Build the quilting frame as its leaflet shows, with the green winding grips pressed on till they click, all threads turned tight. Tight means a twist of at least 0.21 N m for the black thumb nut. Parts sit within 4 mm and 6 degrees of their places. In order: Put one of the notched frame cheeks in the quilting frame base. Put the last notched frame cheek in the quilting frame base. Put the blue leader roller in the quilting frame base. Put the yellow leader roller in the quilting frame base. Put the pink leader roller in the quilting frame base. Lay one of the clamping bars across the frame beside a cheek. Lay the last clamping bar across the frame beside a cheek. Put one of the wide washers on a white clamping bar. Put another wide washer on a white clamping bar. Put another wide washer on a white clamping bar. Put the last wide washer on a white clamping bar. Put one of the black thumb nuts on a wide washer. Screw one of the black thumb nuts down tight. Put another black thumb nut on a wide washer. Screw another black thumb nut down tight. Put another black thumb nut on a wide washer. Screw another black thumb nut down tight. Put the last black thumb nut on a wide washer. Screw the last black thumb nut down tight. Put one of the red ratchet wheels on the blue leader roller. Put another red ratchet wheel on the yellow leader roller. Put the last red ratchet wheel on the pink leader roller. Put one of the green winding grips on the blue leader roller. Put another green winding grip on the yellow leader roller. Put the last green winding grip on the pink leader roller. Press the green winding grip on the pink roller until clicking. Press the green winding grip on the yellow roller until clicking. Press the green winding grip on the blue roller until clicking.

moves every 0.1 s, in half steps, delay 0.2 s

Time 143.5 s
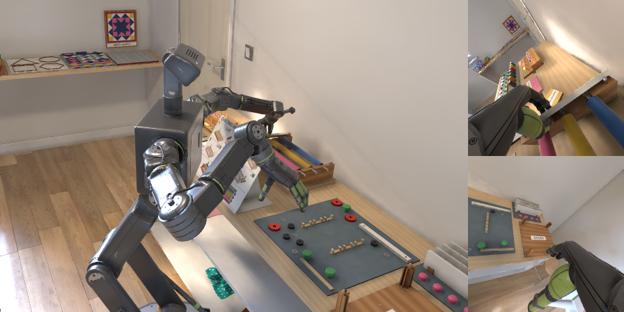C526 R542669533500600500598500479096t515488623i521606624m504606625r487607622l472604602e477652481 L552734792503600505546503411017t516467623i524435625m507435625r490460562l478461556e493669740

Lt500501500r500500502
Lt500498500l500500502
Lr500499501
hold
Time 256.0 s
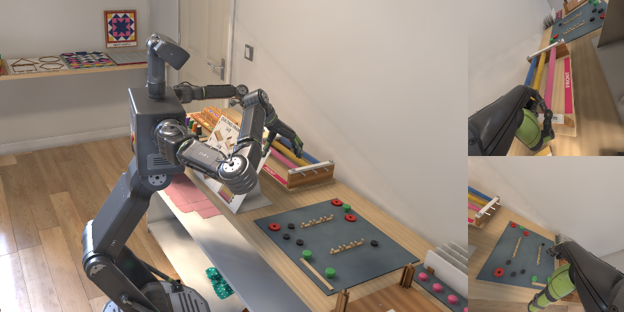C526 R548669610500600500598500521096t515488623i521606624m504606625r487607622l472604602e510652536 L538729783500600500414500552007t517469607i519439609m506456565r490458557l478459552e448679775

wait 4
L498496499
hold
hold
Lt501496498
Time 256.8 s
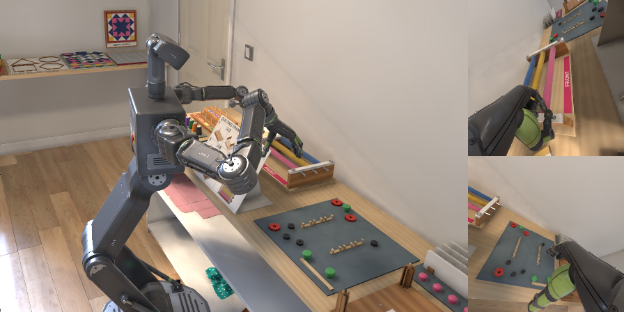C526 R548669610500600500598500521096t515488623i521606624m504606625r487607622l472604602e510652536 L537729783500600500414500552007t517469607i519439609m506456565r490458557l478459552e448678775

hold
hold
hold
hold
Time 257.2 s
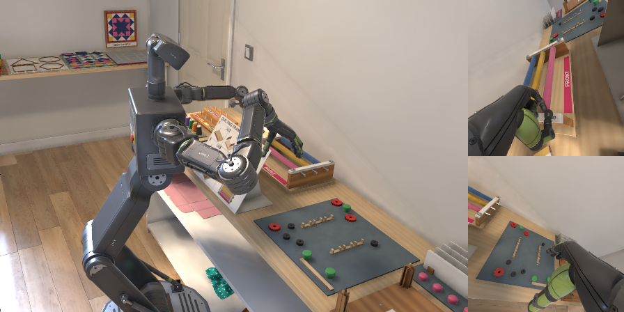C526 R548669610500600500598500521096t515488623i521606624m504606625r487607622l472604602e510652536 L537729783500600500414500552007t518469607i519439608m506456565r490458557l478459552e448678775

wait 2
L494506500
L489512500
L494512500
L500510500
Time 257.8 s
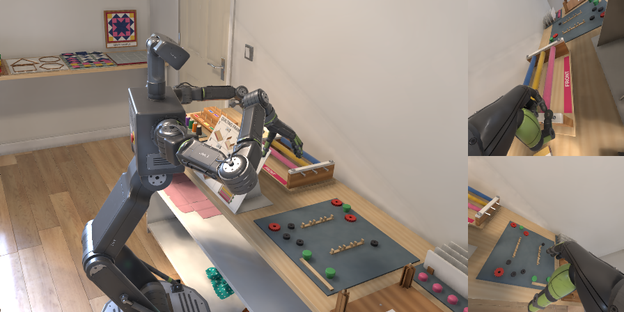C526 R548669610500600500598500521096t515488623i521606624m504606625r487607622l472604602e510652536 L537730784500600500414500552007t518469607i519439608m506456565r490458557l478459552e447679775

Li500506497
hold
hold
hold
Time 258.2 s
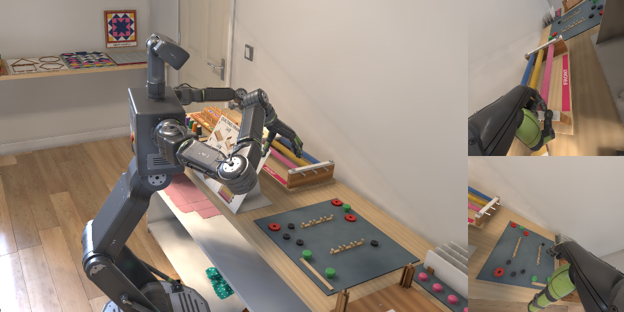C526 R548669610500600500598500521096t515488623i521606624m504606625r487607622l472604602e510652536 L537732784500600500414500552007t518469607i518439608m506456565r490458557l478459552e448680774

L499500497
L501504498
L503506499
L503506499
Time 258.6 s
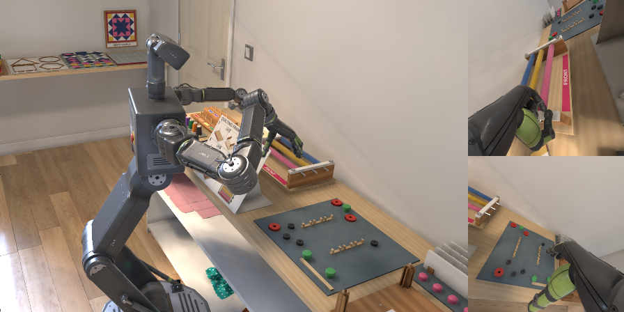C526 R548669610500600500598500521096t515488623i521606624m504606625r487607622l472604602e510652536 L537733784500600500414500552007t518469607i518439608m506456565r490458557l478459552e448680774

L501506498
L499506497
L499506497
L498508499
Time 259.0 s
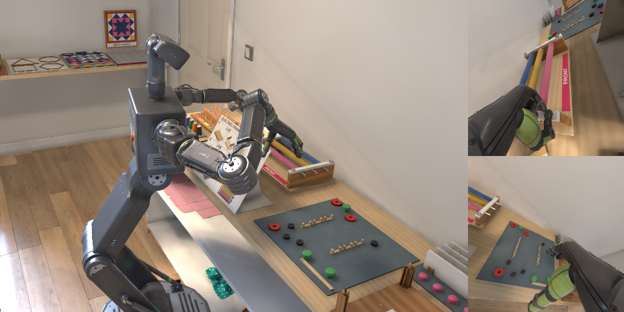C526 R548669610500600500598500521096t515488623i521606624m504606625r487607622l472604602e510652536 L537735784500600500414500552007t518469607i518439608m506456565r490458557l478459552e449681774

L498508499
L498508499
L499498497
hold
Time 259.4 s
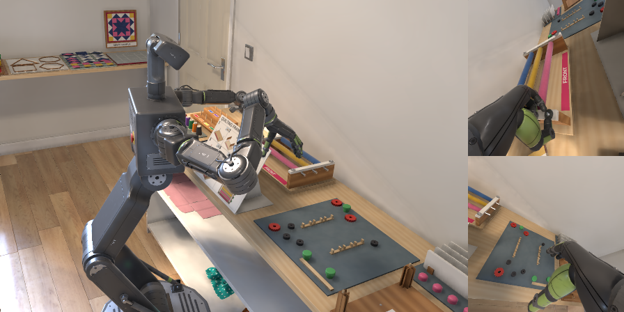C526 R548669610500600500598500521096t515488623i521606624m504606625r487607622l472604602e510652536 L538736784500600500414500552007t518469607i518439608m506456565r490458557l478459552e449681774

L499498497
hold
hold
hold
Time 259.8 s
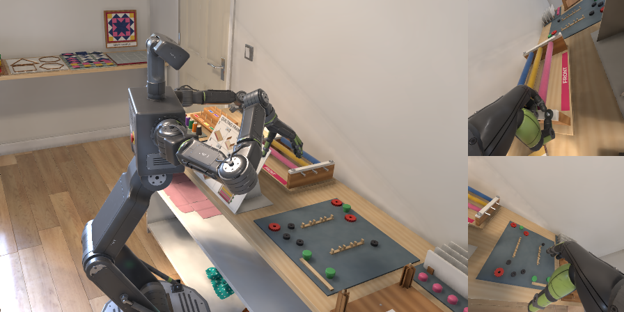C526 R548669611500600500598500521096t515488623i521606624m504606625r487607622l472604602e510652536 L538736784500600500414500552007t518469607i518439608m506456565r490458557l478459552e449681774

Lt500498499i501503499
Lt500499500i500501500
Lt500502500i500498500
Lt500504500i499496500
Lt500507500i499492500m500500502r500501502l500501501
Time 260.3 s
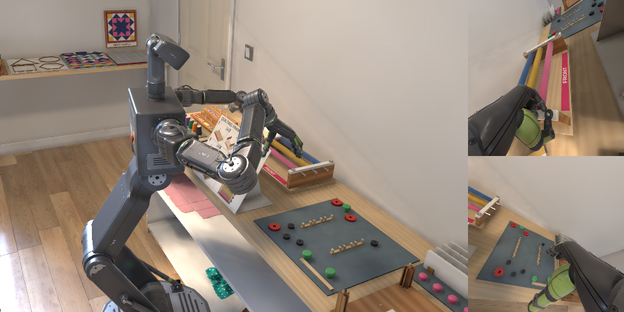C526 R548669610500600500598500521096t515488623i521606624m504606625r487607622l472604602e510652536 L538736784500600500414500552007t518470607i518439608m506456565r490458557l478459552e449681774

Lt500504500i499493500m500501505r500502503l501502503
Lt500502499m500500506r500502504l501502503
Lm500500506r500502504l500501505
Lm500500504l500500504
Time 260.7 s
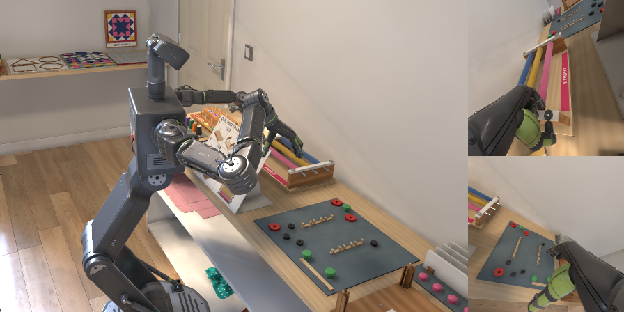C526 R548669610500600500598500521096t515488623i521606624m504606625r487607622l472604602e510652536 L538736784500600500414500552016t518475607i517432608m506456569r490459560l479461555e449681774

Lt499499500m500500503r500500502
Lr500500502
Lr500500502l501500501
Lr500500502
R498490499 L498488499l500500501
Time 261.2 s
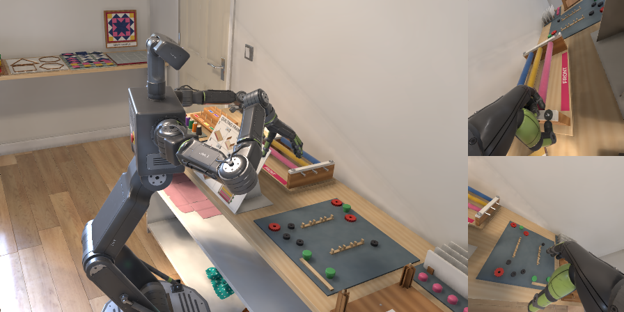C526 R548669610500600500598500521096t515488623i521606624m504606625r487607622l472604602e510652536 L538736784500600500414500552016t517474607i517431608m506456574r490460564l479461559e449681774

R498472499 L498468499r500499501
R498450499 L494444493
R496434499 L487426480
R497432497 L477416461
R499444497 L467410442
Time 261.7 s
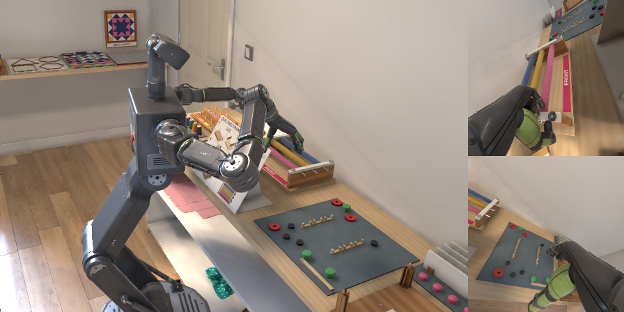C526 R548662611500600500598500521096t515488623i521606624m504606625r487607622l472604602e512649539 L537728783500600500414500552016t517474607i517431608m506456574r490460566l478461560e446678776

R499462497 L461408431
L456412427
R498496499 L455412424498492499500
L454412426498478499500
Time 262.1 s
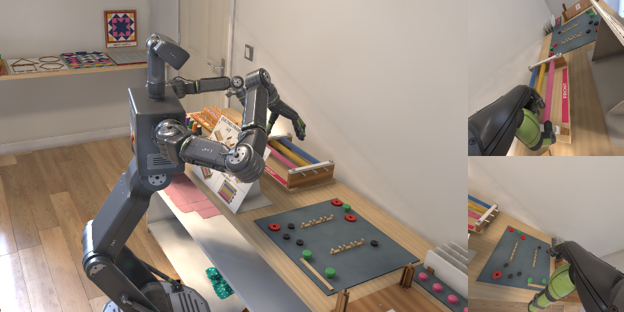C526 R548652610500600500598500521096t515488623i521606624m504606625r487607622l472604602e514645542 L530709770500600501414500552016t517474607i517431608m506456574r490460566l478461560e436671779

L453412430499466502500
L450412431499456502500
L451412433498450499500
L450412437498450499500e499470502
